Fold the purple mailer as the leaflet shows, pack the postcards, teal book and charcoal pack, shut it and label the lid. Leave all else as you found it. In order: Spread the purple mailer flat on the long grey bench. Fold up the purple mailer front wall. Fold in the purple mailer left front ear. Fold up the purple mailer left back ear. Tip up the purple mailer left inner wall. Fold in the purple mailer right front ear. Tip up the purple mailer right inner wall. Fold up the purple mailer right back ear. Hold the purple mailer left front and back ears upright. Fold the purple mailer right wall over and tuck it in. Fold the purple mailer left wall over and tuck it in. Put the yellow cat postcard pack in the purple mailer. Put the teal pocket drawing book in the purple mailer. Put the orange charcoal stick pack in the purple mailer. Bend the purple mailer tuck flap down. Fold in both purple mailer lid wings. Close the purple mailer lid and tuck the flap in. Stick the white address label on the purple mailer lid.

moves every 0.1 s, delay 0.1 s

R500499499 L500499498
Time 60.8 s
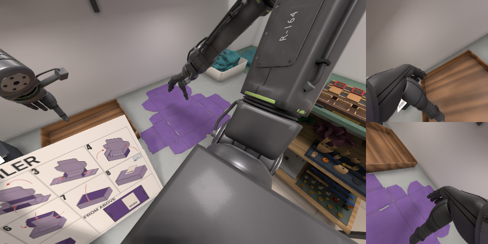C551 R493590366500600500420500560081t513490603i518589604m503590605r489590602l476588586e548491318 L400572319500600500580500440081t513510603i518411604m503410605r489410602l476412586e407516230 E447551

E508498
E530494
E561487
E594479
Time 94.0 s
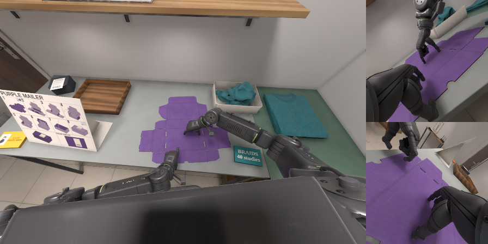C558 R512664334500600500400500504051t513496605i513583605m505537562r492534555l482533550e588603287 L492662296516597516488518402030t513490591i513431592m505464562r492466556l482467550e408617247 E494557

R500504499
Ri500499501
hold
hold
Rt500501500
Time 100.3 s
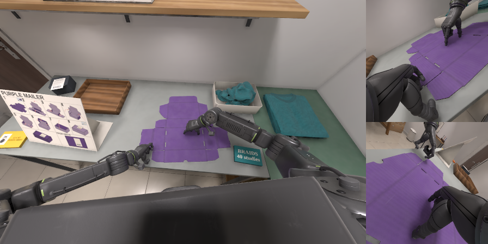C558 R512664335501600501400501504049t512498605i511582605m505537561r492534554l482533549e587603288 L457662302530595495484500401030t513490591i513431592m505464562r492466556l482467550e382592243 E494557

hold
L516501490503501502500
L532501481507501504500
L546501477509501505500e524535490
L552500480510500506500e532540492
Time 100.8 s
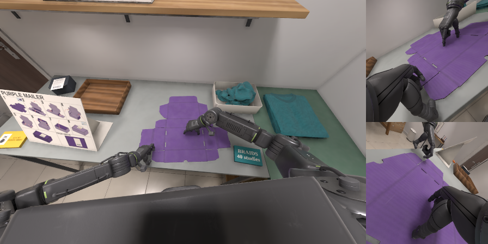C558 R512664335501600501400501504049t512498605i511582605m505537561r492534554l482533549e587603288 L460663300529596497483502401030t513490591i513431592m505464562r492466556l482467550e383594242 E494557

L555500489509498506500e540544498
L557501498509497506500e548546502
L559501503508496506500e555545506
L557502506508497506500
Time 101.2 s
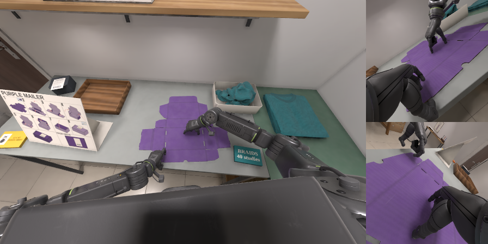C558 R512664335501600501400501504049t512498605i510582605m505537561r492534554l482533549e587603288 L477663296522597508484511402030t513490591i513431592m505464562r492466556l482467550e395608241 E494557

L542507506
L524512505503499503500
Ri502499501 L509511504
hold
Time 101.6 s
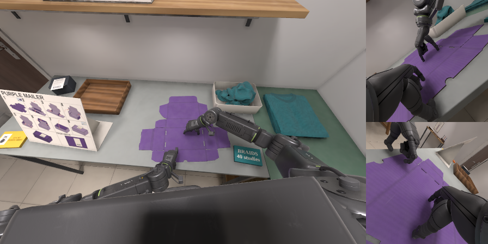C558 R511664335501600501400501504049t512498605i510583605m505537561r492534554l482533549e587603288 L491665298517597515486517403030t513490591i513431592m505464562r492466556l482467550e409618243 E494557

Rt501499500i502498501
Rt501503500i502495501m500500499r500500499
Rt501507501i502491502m500500497r500500498l500500498
Rt501508501
Rt501507501m500500497r500500498
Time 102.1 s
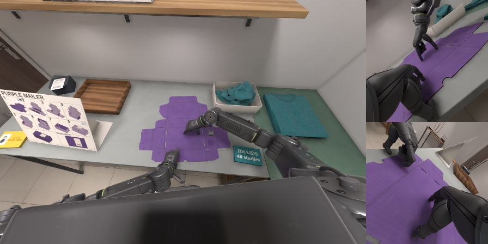C558 R511664335501600501400501504049t512498605i511583605m505537560r492534553l482533548e587603288 L491666299516598515486517403030t513490591i513431592m505464562r492466556l482467550e410619243 E494557

Rt501506501i502492501m500500497r500500498l500500498
Rt501507501i502491501r500500498 L499501501
Rm500500498r500500498l500501498
Rt501506501i502492502m500500498r500500498
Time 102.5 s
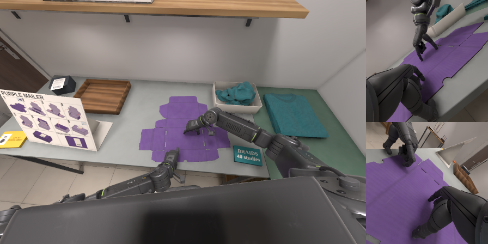C558 R511664335501600501400501504049t512498605i511583605m505537556r492534551l482533546e587603288 L491666299516598515486517403030t513490591i513431592m505464562r492466556l482467550e410619243 E494557

Rt501504501i502494502r500501498
Rt501503500i502495501m501500500r500501500
Rt501502500i502496501m500500502l500500501
Rt501505500i502493501
Rt501504501i502494502
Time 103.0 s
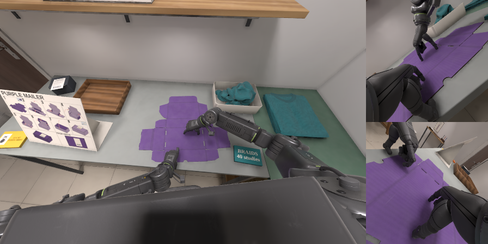C558 R511664335501600501400501504049t512498605i511583605m506537555r492535549l482534545e587603288 L491666299516598515486517403030t513490591i513431592m505464562r492466556l482467550e410619243 E494557

Rt501502500i502496501r500500501 L499501502
Rt501501500i502497501m500500501l501499501 L499501506
Rt501500500m500500502r500499502 L499501510
Ri502498501r500499502l500499502 L500501513t499500500
Rm500500502r500499502l500500502 L500501511
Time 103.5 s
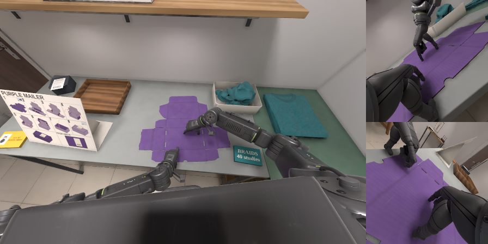C558 R511664335501600501400501504049t512498604i511583605m505537557r492535551l482533546e587603288 L491666300516598515486517403030t513490591i513431592m505464562r492466556l482467550e410618243 E494557

Rt501499500m500500502r500500502
Lt499498500
Rl500500501 Lt499497500
Rt501500500 Lt499496500
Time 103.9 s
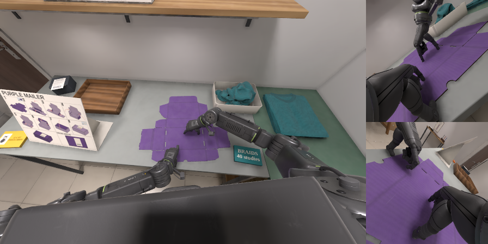C558 R512664336501600501400501504049t511498605i510583605m505537560r492534553l482533548e587603289 L491666302516598515486517402033t513493591i513431592m505464562r492466556l482467550e411619245 E494557

Lt499495499
Lt498495499
L500501505t498494499
L500499505
L500496506t498494498
L500494506
Ri503497501 L500492506t499493497
Rl500500499 L500492506
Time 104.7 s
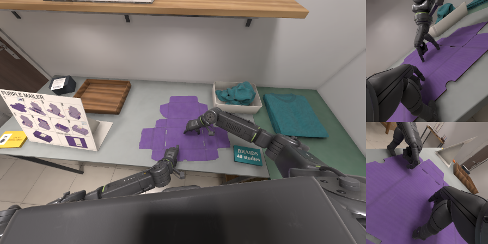C558 R512664336501600501400501504049t511498604i509583605m505537560r492534554l482533549e587603288 L491665302516598515486517402031t512491592i513431592m505464562r492466556l482467550e410618245 E494557

L500493506
Lt500494497
Ri504498501 L501497505
Rl501500501
